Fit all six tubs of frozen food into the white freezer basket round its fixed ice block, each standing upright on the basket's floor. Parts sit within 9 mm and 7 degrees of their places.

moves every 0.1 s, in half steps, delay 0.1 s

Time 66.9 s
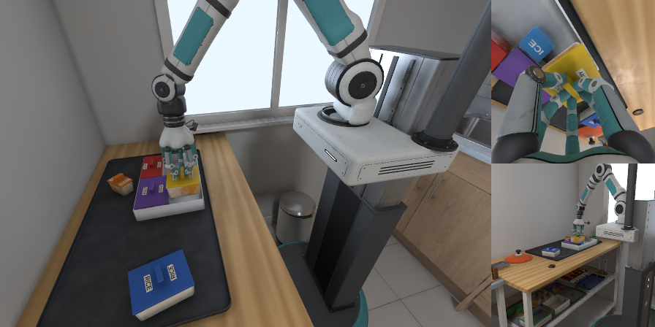C533 R452602394502599486527486405026t500470644i512496645m512513644r489511644l489497646e519465404

R500496502
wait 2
R501496504500498502500
R499498506503496504500
R501500504503496504500i477498485m482497492r519496491l522498486
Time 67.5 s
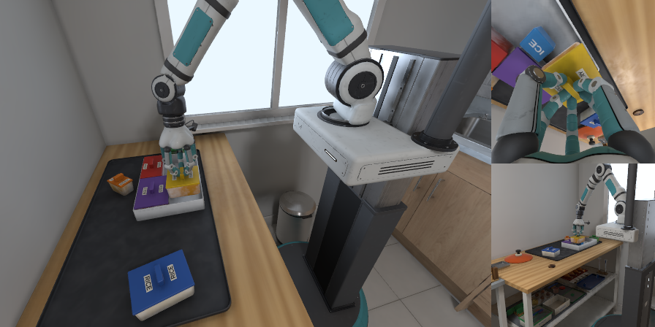C533 R451603394501599487528487405026t500470644i512496645m512513644r489511644l489497646e519465404

R502502502
R502506502
R500510502
R500514502
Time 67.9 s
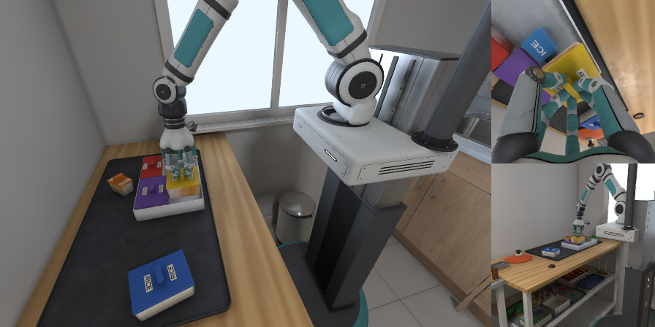C533 R451604394500599488529488405026t500470644i512496645m512513644r489511644l489496646e518466404

R502518502
R504522501
R502526502
R502528500
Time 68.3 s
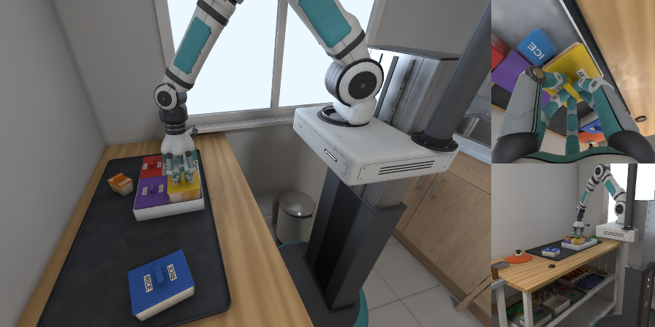C533 R451609394500599488529488405026t500470644i512496645m512513644r489511644l489496646e515468404

R502526500
R502522502
R502518502
R502512502
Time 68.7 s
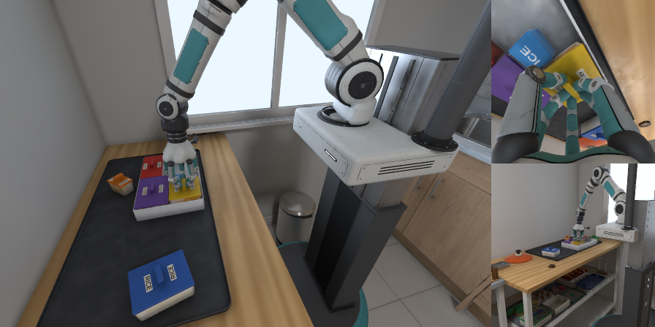C533 R451616394501599488529488405026t500470644i512496645m512513644r489511644l489496646e511472404

R502506502
hold
R502498502t499507497i477499485
hold
hold
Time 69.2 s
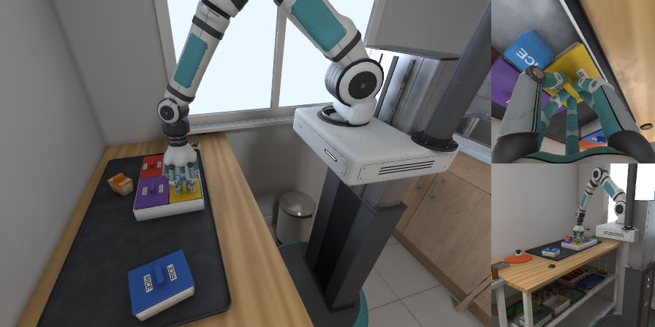C533 R451617394500599488529488405029t500469645i514496646m513514645r487512645l488496647e511472404

Rt500504499i487501493m491497496r510497496l513500493
Rt500501500i499500500m499500500r501500500l501500500
Rt500499500i500499500m500501500r500501500l499500500
Ri500499500m500501500r500501500
Rt500499499i500499499l500499499
Rt500499499i501499499m500501499r500501499l500499499
Rt500496500i504498499m502504499r498504499l496498499
R500494500t500490502i513495500m507514501r493514501l488496500
R500486500t500486502i519494501m510520502r488522501l481494500
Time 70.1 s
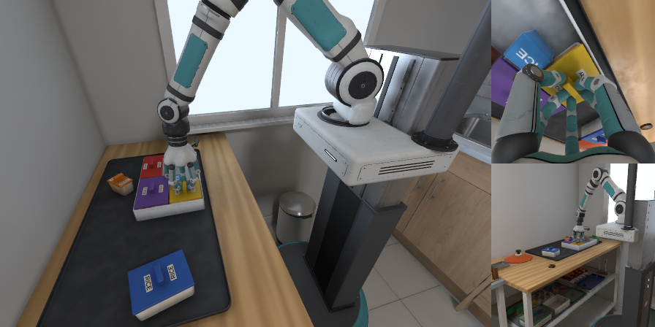C533 R451617394501599488529488405039t500465645i518494645m516518644r485516645l484494645e511472404

R502472502t500487502i521493502m509515502r490518502l480494501
R504456501m505508501r494510501l483495501
R504454489500498500500t500497501
R503466471502496500500t500501500i503499500
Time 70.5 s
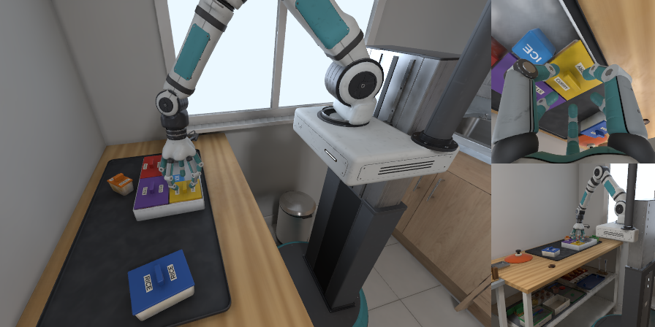C533 R451610393500599488530488405071t500452647i538487647m524533646r476533646l463488647e515468403

R504482444502496500500t500502500
R505494420504494501500t500503500
R508498403504492501500
R509498395504492501500t500503500
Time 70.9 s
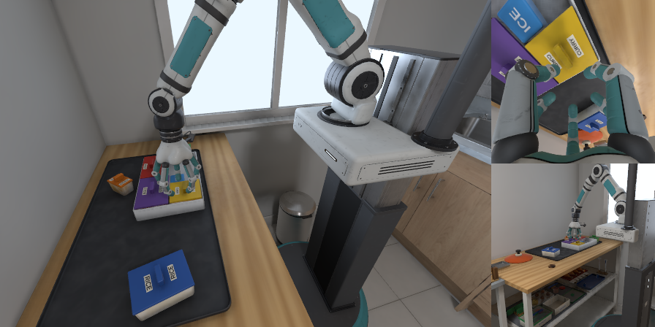C533 R452608377500600491534491406069t500455647i539487647m524533646r476533646l461487647e517467395

R511498394504490501500
R511498394504490499500t500503500
R509498395502492500500
R509498395502492502500
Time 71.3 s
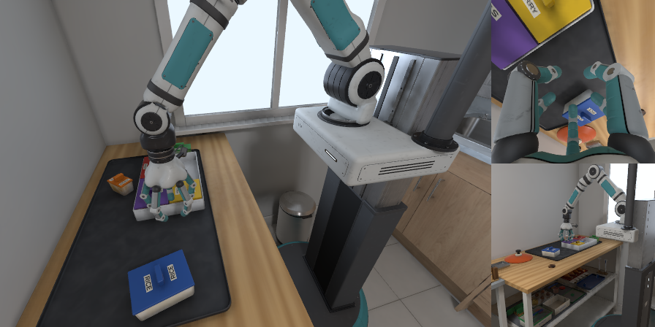C533 R454607353501600495540495409067t500458647i539487647m524533646r476533646l461487647e517470383

R509498395504492501500
R509498395504490501500
R508500399502490502500
R509500405502492502500
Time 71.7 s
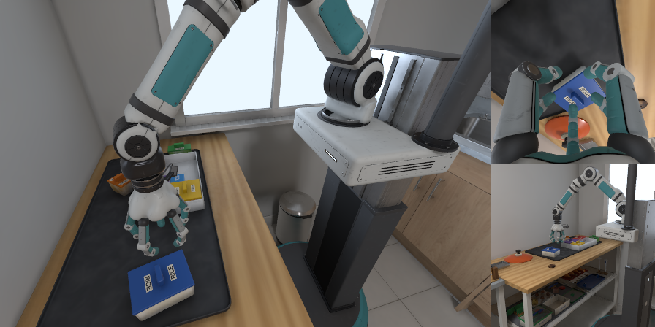C533 R455608330500600498546498411066t500458647i539487647m524533646r476533646l461487647e518475371

R506508424502494502500
R505518452
R504520477500498500500
R502514491
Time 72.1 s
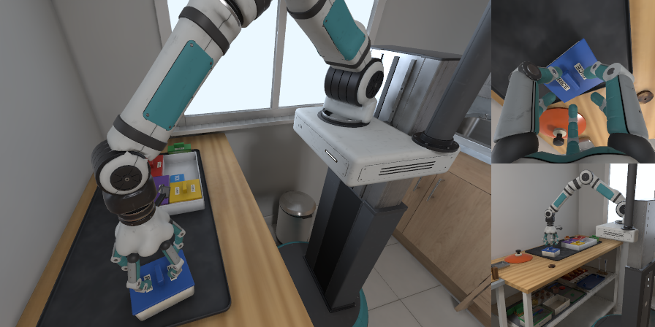C533 R456611318500600500549500413066t500458647i539487647m524533646r476533646l461488647e517481363

R502508500
hold
hold
R501498504
hold
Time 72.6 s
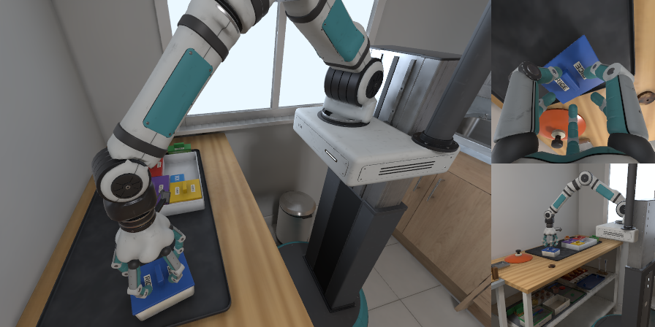C533 R456613317500600500549500413066t500458647i539487647m524533646r476533646l461488647e517481363

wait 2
R502504502t500503500i497501500m498498500r502498500l503501500
R500512502t500505500i495502500m497497500r503497500l505501500
R500520502t500505500r503497500
R501524504t500505500i495502500m498497500r503496500l505501500
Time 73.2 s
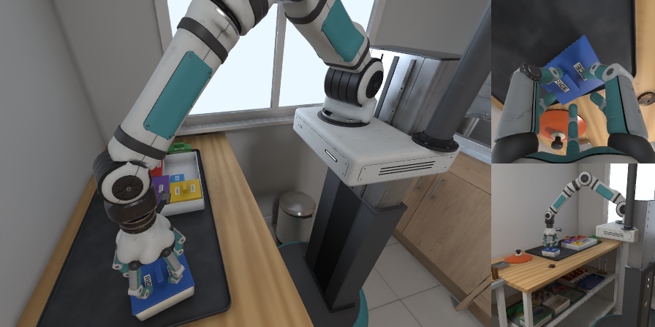C533 R456615317500600500549500413061t500462647i536488647m522531646r477531646l464488647e516483362

R503522504t500505500i495502500m498496500r502496500l505502500
R502516502t500505500i495501500r502496500l505502500
R502510502t500500499i495501500m498497500r503496500l505502500
Rt500499500i495501500m497497500r503497500l505502500
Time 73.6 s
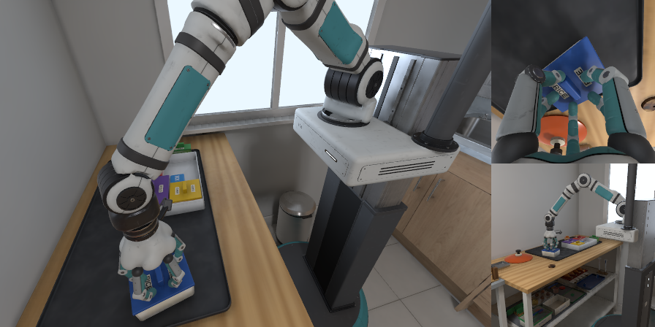C533 R456619318500600500549500413051t500467647i530490647m520527646r480527646l469490647e515485361

R500500502i495502500m497497500r503497500l505502500
R500498502i495502500m498497500r503496500l505502500
Ri495502500m498496500l505502500
Ri495502500m498496500r503496500l505501500
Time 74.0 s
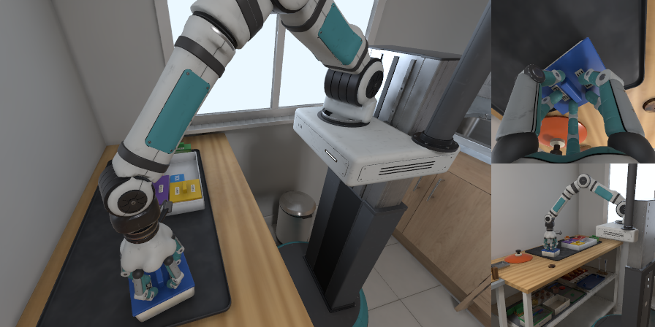C533 R456620317500600500549500413046t500465647i525492647m517524646r483523646l475492647e515486361

Ri495502500m498497500r503496500l505501500
Ri495502500m497497500r503496500l505502500
Ri495502500m497497500r503496500l505502500
Ri494502500m497497500r503496500l506502500
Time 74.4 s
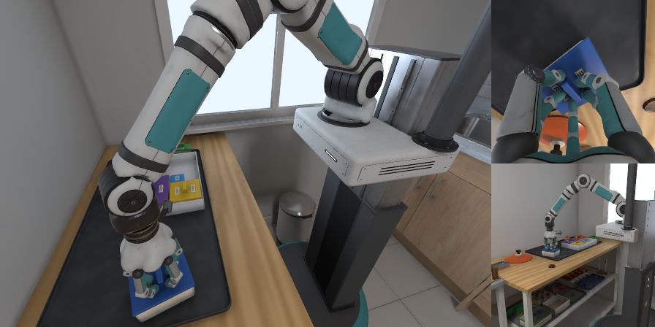C533 R456620317500600500549500413039t500465647i519494647m515520646r486519647l481494647e515486361

Ri494502500m497496500r500500499l506502500
Ri494502500m500501500r500501500l506502500
Ri494502500l506502500
Ri498500499l506502499
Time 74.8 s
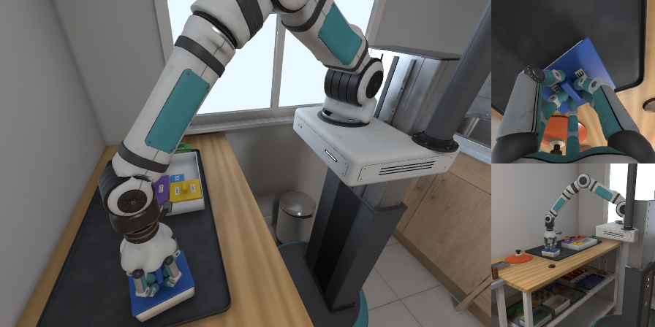C533 R456620317500600500549500413038t500465647i513496648m514518647r486518647l487496648e515486361

Rt500505499i494502496m496494498r504496498l506502496
Rt500510497i486504491m491488494r508489494l513504491
Rt500514494i479506486m487482489r512484489l520506486
Rt500513494i478505485m487485489r512486489l522505485
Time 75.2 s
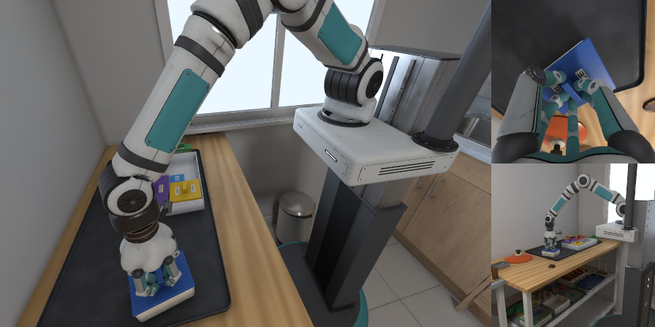C533 R456620317500600500549500413028t500470646i512498647m513513645r488513645l488498647e515486361

Ri478503485m487490491r512491491l522503485
Ri479503486m487492492r512492492l521501486
Ri479502487r512493493
R503492504r513493493
Ri478501486m486493492l521500486
R500494502
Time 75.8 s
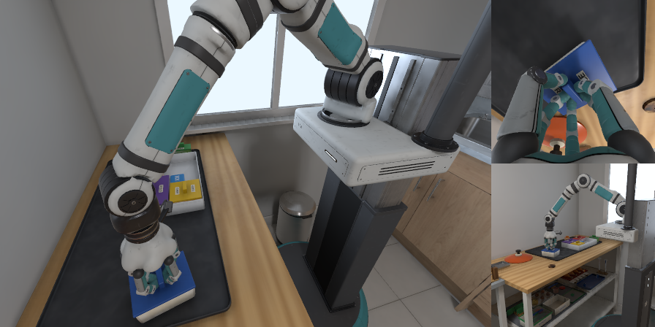C533 R456620318500600500549500413024t500472645i512499646m512511644r488511644l489498646e515485361

hold
Ri478500486r514494493l522499487
Rm485494493
hold
Ri477499486m484494492r515495493l522499486
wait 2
R502490502m484495492l523498486
R503484504i477499485r516496493
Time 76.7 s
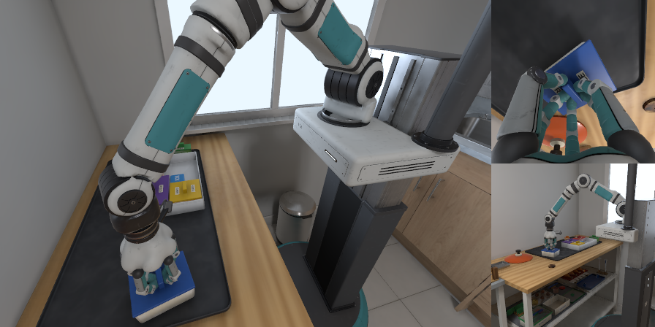C533 R456620317500600500549500413024t500472645i512498646m512511644r488511644l488497646e515485361

R501466508
R499450516500502500500t500509496i476498485m483496492l523497486
R494430536
R492420556500504500500
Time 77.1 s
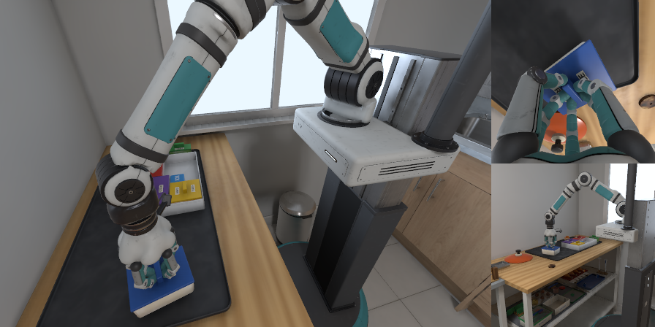C533 R455613320500600500549500413024t500472645i511497646m512511644r488511644l489497646e518479365

R490424575i476498485m482496492r517497492l523498485
R488436588500504498500
R483452595500506498500
R482466599500506500500i476497484m482497491r518497492l524497485
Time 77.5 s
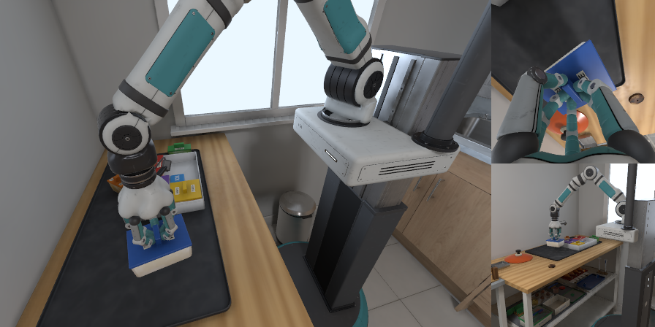C533 R453598336500600499546499411024t500472645i511497646m511511645r488511644l489496646e521469377

R484482603500506500500
R484490603500506500500
R484494603
R482496603500504500500
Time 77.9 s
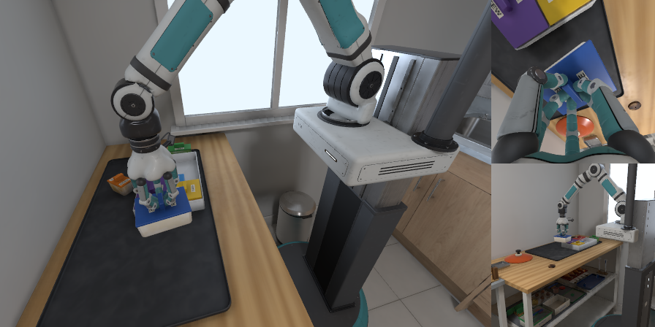C533 R449595358500600499542499409024t500472645i511497646m511511644r488511644l489496646e521465387

R484496603500506500500
R484494603502506500500
R484494603502506500500
R482496601500506500500
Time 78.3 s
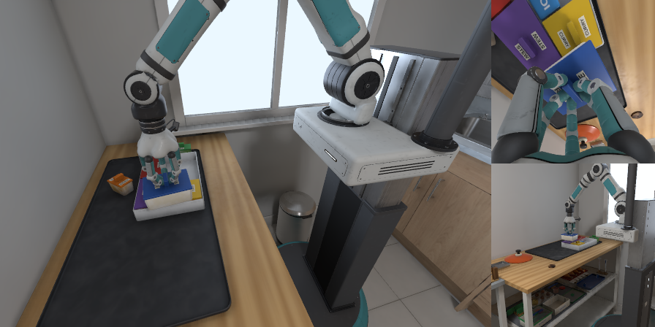C533 R445595380501600499538499408024t500472645i511497646m511511644r488511644l489496646e520465396

R482496603500506502500
R484496603500506502500
R484496601500506500500
R484496601500506500500
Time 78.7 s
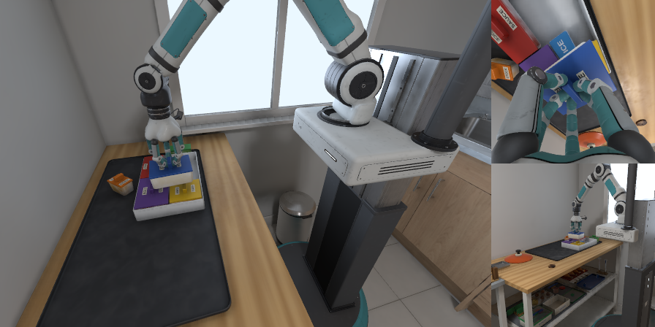C533 R441595402500600498534498406024t500472645i511497646m511511644r488511644l489496646e518466406

R482494601502506500500i475497484m481497492r518498492l524497484
R484496603502506500500
R484502601500506500500
R486510598
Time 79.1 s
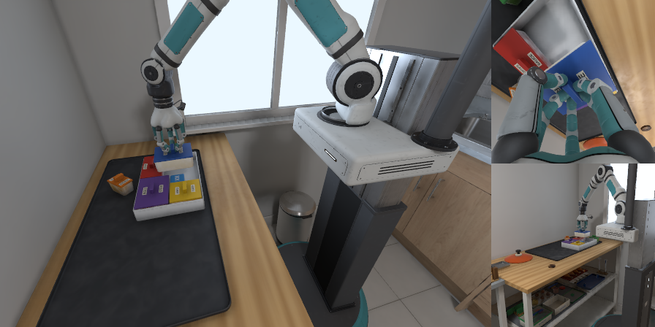C533 R438596424501600498530498405024t500472645i511496646m511512644r488511644l489496646e515469415

R485522586500504502500
R489530571
R494524546502504500500
R498510523
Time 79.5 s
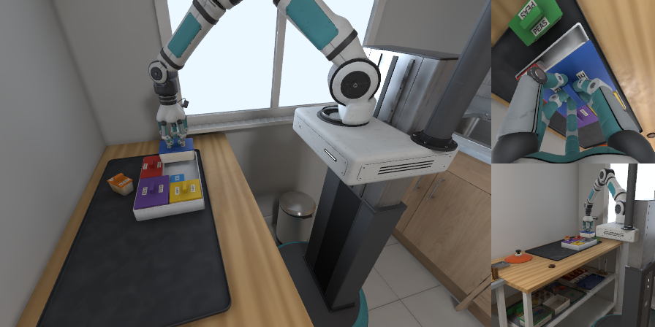C533 R435602442500600498527498404025t500472645i511496646m511512644r488511644l489495646e511475423

R501500506
R502496500
hold
hold
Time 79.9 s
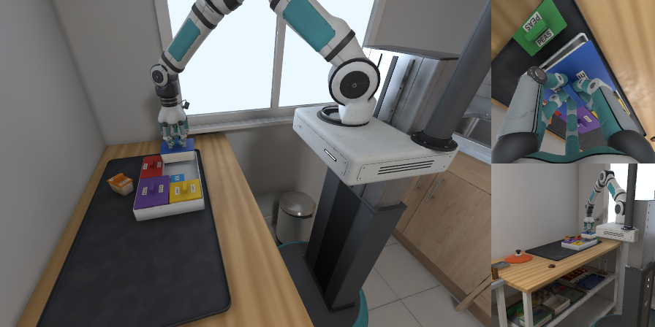C533 R434603444501600499527498404025t500472645i511496646m511512644r488511644l489495646e510475423

hold
hold
R504496497
hold
R502496498
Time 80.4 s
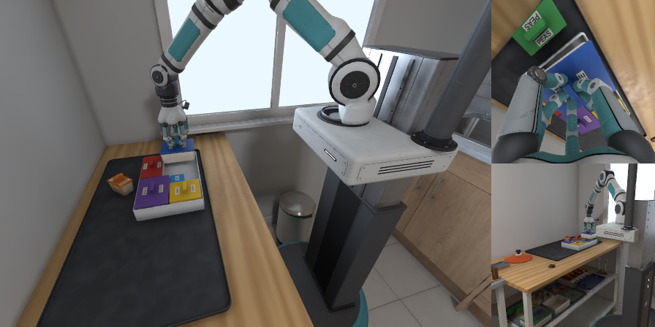C533 R434603443501600499527499404025t500472645i511496646m511512644r488511644l489495646e510475423

hold
hold
hold
R502496502500498502500
R502498502500496502500t499509496l525498483
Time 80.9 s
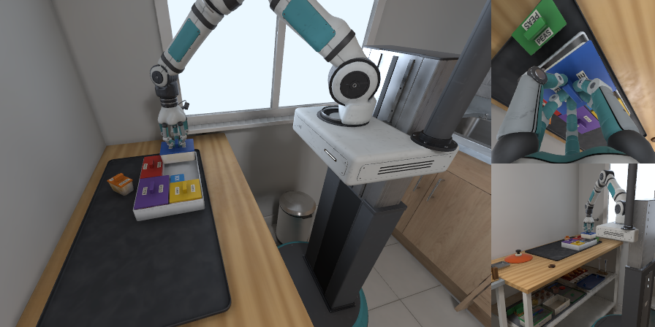C533 R434603443500600499527499404025t500472645i511496646m511512644r488511644l489495646e510475423

R502500500
R502502500
R502504500500498502500
R502508500
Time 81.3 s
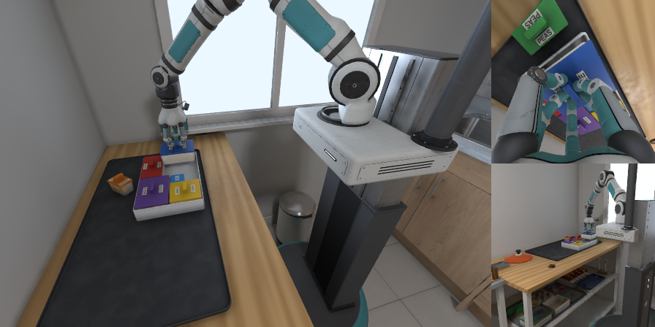C533 R434605443500600499529499404024t500472645i511496646m511512644r488511644l489495646e510476423

R502514500
R502518500
R502522502
R502526502
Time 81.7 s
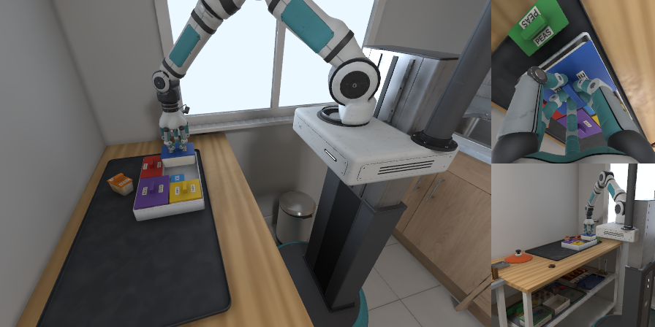C533 R434609443499600499529499404024t500472645i511496646m511512644r488511644l489495646e508478424

R501526504
R501524504
R502522502
R502518500
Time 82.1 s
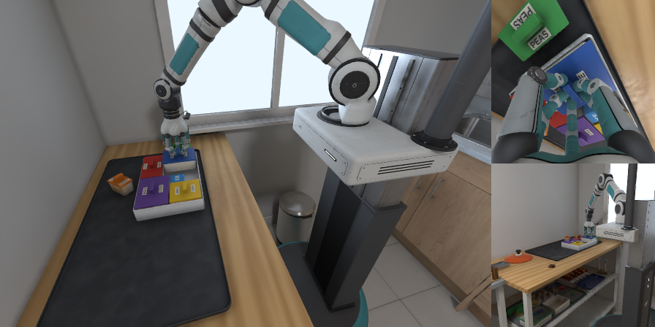C533 R434616444499600499529499404024t500472645i511496646m511512644r488511644l489495646e505482425

R502512500
R502504500
hold
Rt499509496i475498484l525499483
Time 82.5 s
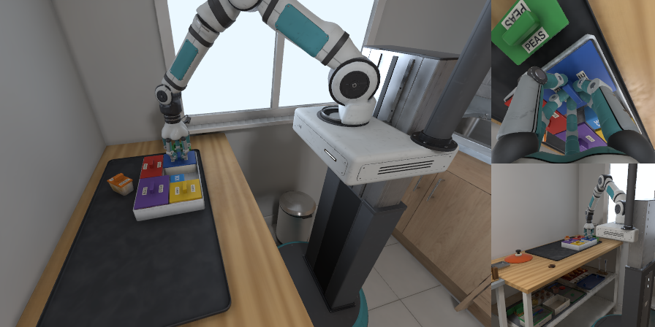C533 R434619444499600499529499404024t500472645i511496646m511512644r488511644l489495646e504484425

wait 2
R502498500t500504498i487501493m493496496r507497496l513500492
Rt500499500i499500500m500499500r500499500l501500500
R504496499i501500500m500501500r500501500l499500500
Ri501499500m500501500r500501500
Rt500499500m500502500r501502500l500499499
Ri500499499r500502500l500499499
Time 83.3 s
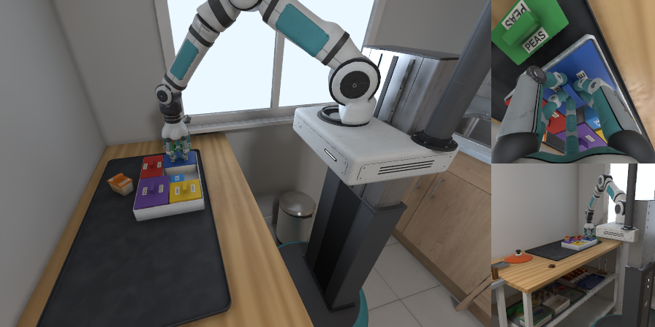C533 R434619444499600499529499404029t500470645i514496647m513513645r486512645l486495647e504484425

R502498500t500495500i504498499m502506500r498506500l496498499
Rt500492501i511496500m506513501r494513501l489496500
R502492500i514495500m507515501r494514501l486496500
R502482500i514495500m505509501r496509501l487496500
R502464500t500500501i509497501m502503501r499504501l491498501
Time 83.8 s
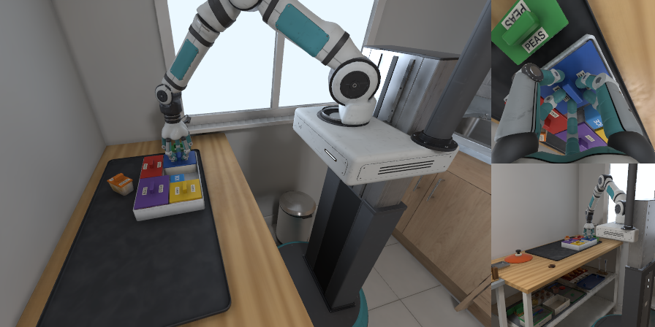C533 R434618444499600499529499404050t500463646i524492646m518525646r481525646l476491646e505483425

R502448500500502500500
R492452491500506500500t500502501
R478466480500512498500t500502500i501500500l499500500
R457484463500522498500t500503500
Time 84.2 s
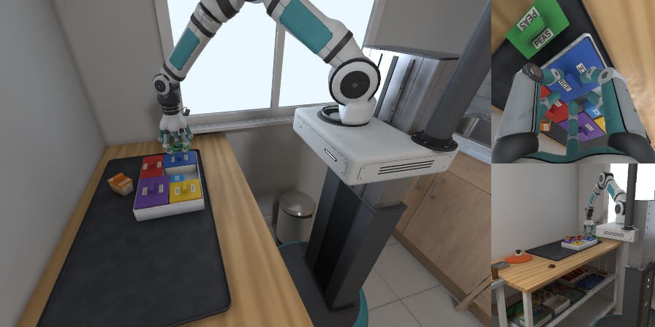C533 R432609443499600499526499403052t500464647i530490647m520526647r481527646l469490647e507479423

R440494450500530500500t500503500
R430498442500534500500
R428498440500536500500
R428498440500538500500
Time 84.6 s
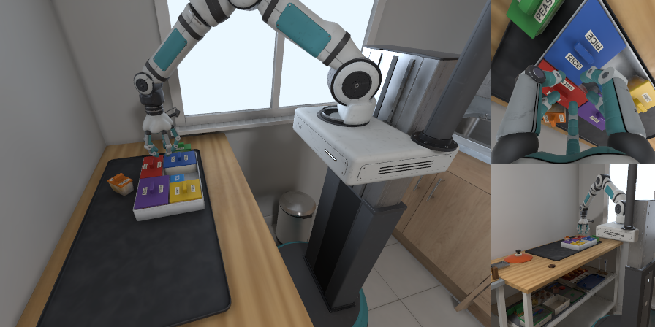C533 R419607432500600499503499400050t500467647i531490647m519526647r481527646l469490647e500487418

R428498440500538500500
R428498438500538502500
R428498438500536502500
R430500442500534500500
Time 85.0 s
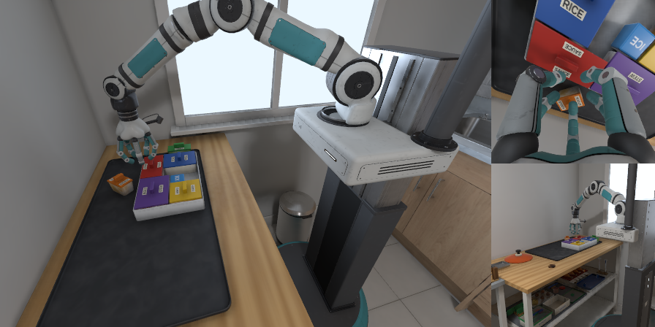C533 R402607419500600500475500403050t500467647i531490647m519526647r481527646l469490647e492501411

R436504449498532500500
R452512462498526502500
R473520476500516502500
R488518488
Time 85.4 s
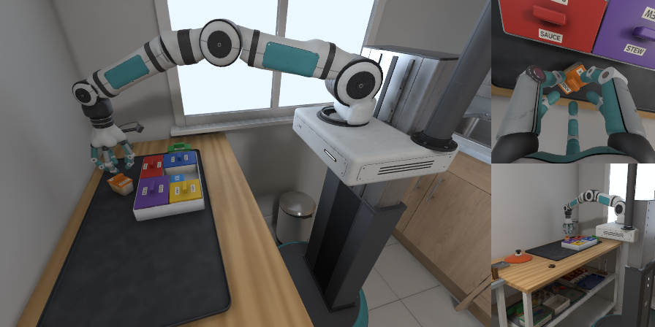C533 R390610409500600500455500411050t500467647i531490647m519526647r481527646l469490647e487518407

R497512496
hold
R502500502
hold
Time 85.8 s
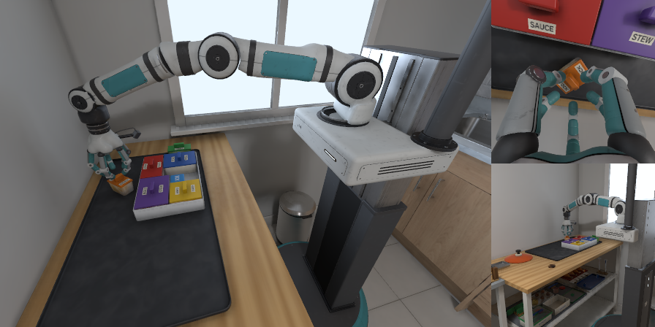C533 R388612408500600500454500411050t500467647i531490647m519526647r481527646l469490647e487520407

hold
hold
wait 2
R504498501
R505498503
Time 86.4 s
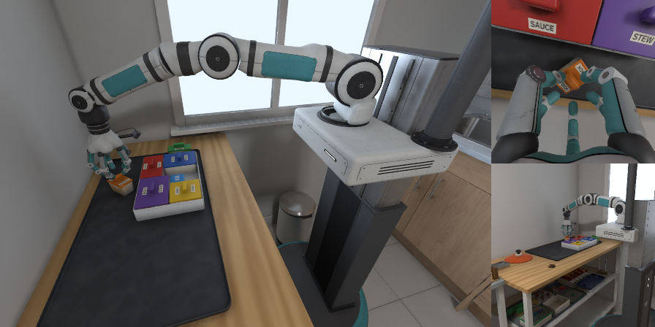C533 R388612408500600500454500411050t500467647i531490647m519526647r481527646l469490647e487520407

hold
hold
hold
R502504500500502500500t500503500i497501500m498498500r501498500l503501500
R502512500t500505500i495501500m497496500r503496500l505502500
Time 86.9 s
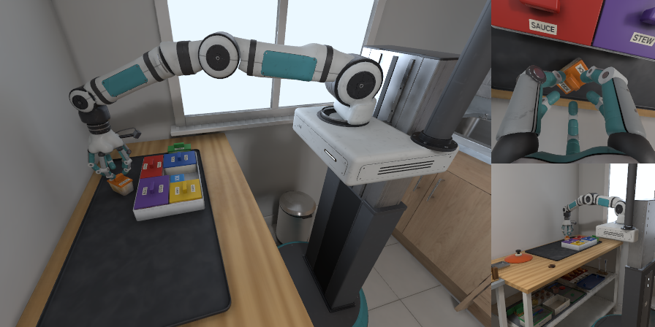C533 R388612408500600500454500411050t500467647i531490647m519526647r481527646l469490647e487520407

R502520500t500505500m497496500
R502524502t500505500i495502500m497496500r503496500l505502500
R504522501t500505500i495502500m497496500r503496500l505502500
R504518501t500505500i495502500m497496500r503496500l505501500
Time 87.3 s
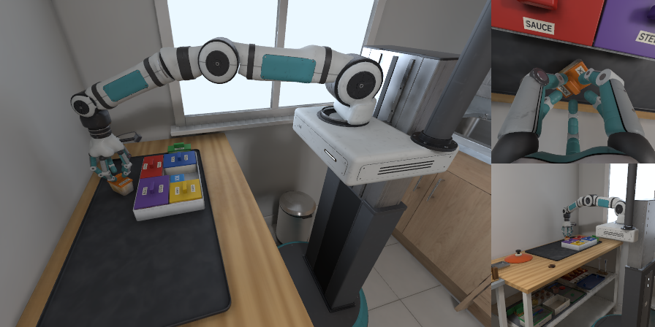C533 R388617408500600500453500412038t500474647i525492647m516522647r484522646l475492647e486524407

R502508500t500505500i495502500m497496500r503496500l505502500
R502504500t500505500i495502500m497496500r503496500l505502500
Rt500506500i494502500m497496500r503496500l505502500
Rt500500499i494502500m499500500r500500499l506502500
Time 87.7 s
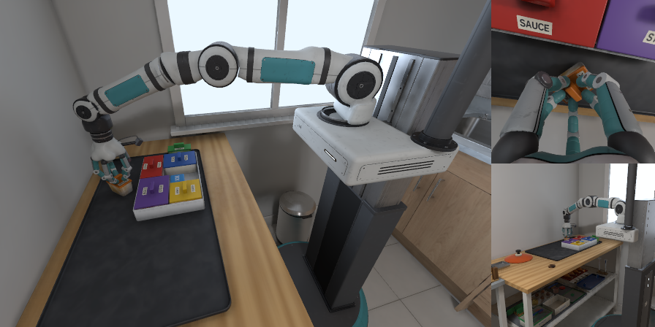C533 R388620408500600500453500412028t500479647i520494647m513517647r486518647l480494647e486526407

Ri494502499r500501499l506501499
Ri494502499l506502499
Rt500499500i494502499r500501500l505502499
Ri495501500l503501500
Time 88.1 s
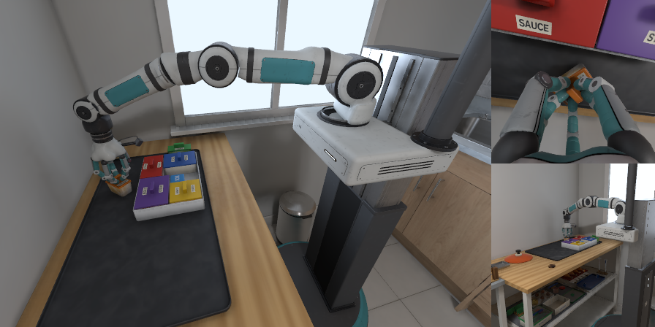C533 R388620408500600500453500412029t500479646i513496647m513518647r486518646l486496647e486526407

Rt500502499i496501497m496495497r503497498l504501497
Rt500506497i491502494m493490494r506492496l509502494
Rt500509496i487504491m491487492r509489493l514504491
Rm491491494r508491494
